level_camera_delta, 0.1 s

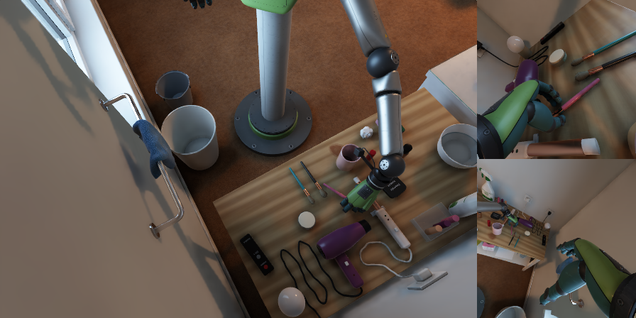R -133 471 639, 0 100 0, 24 0 -97, 96, tips 15 -12 123, 21 106 124, 4 106 125, -13 107 122, -28 104 102. L 299 1097 277, 0 100 1, 73 0 68, 26, tips 15 -27 125, 24 -68 125, 6 -68 126, -10 -40 66, -21 -39 60. Camera 1112, -9 92 38, 100 10 0

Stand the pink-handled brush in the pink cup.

R500500500 L503502501500490500501t500500499i500501500m500500500r500500500l500499500
